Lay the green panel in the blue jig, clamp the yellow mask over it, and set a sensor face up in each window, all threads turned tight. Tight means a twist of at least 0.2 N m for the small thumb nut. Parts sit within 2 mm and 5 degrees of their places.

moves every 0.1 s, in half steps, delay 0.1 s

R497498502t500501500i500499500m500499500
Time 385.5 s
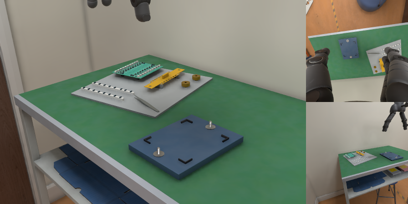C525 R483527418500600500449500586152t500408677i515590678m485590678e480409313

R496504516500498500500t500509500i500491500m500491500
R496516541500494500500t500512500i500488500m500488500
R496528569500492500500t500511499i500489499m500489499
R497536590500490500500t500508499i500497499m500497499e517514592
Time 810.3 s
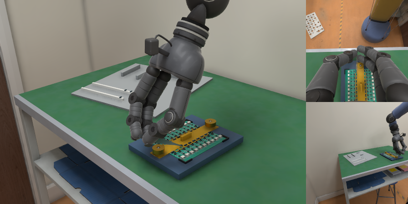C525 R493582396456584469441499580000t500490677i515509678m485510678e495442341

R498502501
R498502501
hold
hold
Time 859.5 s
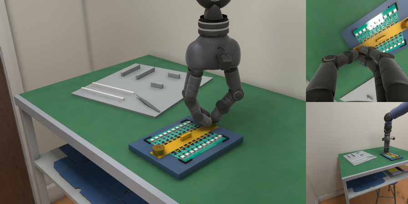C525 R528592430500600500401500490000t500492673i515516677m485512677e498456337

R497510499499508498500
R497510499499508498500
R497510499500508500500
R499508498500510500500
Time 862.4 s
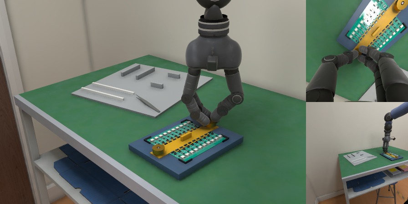C525 R527591430500600500403500523000t500492673i515514677m485513677e498460334

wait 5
Rt500509496m500488495
Rt500497500i500499498m500499498
R498498501t500477504i500516501m500517501
Rt500465504i500520501m500528501
Rt500467503i500526502m500528502
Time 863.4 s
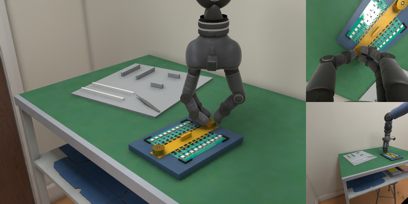C525 R528592430500600500403500523030t500474676i515525677m485526678e498460334

Rt500482501
Rm500507500
Rt500499500
hold
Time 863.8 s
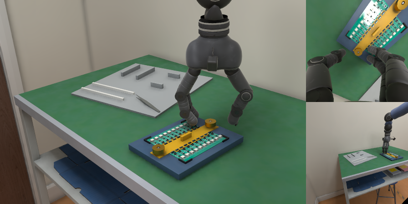C525 R528592430500600500403500523064t500456677i515542678m485542678e498460334

hold
R497490499
R497472499
R495448499
R490426494
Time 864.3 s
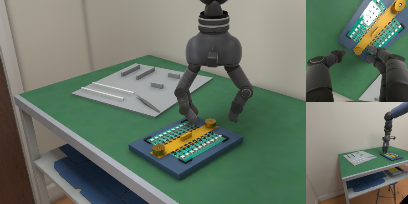C525 R527587430500600500403500523064t500456677i515542678m485542678e498457333

R484414488
R478414485e491454477
R476422482
R479436484
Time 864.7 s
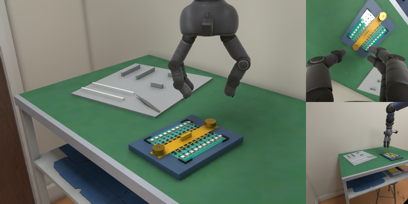C525 R524572427501600500403501523064t500456677i515542678m485542678e496450328

R484454488
R490476494
hold
hold
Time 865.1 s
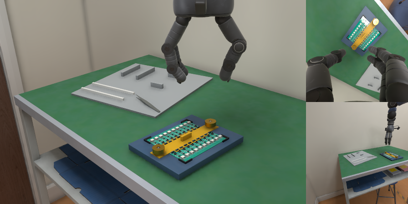C525 R522564425500600500403500523064t500456677i515542678m485542678e495445324

hold
hold
hold
hold
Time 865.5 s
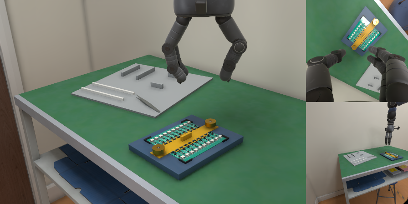C525 R522564425500600500403500523064t500456677i515542678m485542678e495445324

hold
hold
hold
hold
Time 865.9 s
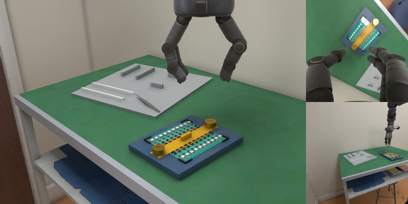C525 R522564425500600500403500523064t500456677i515542678m485542678e495445324

done
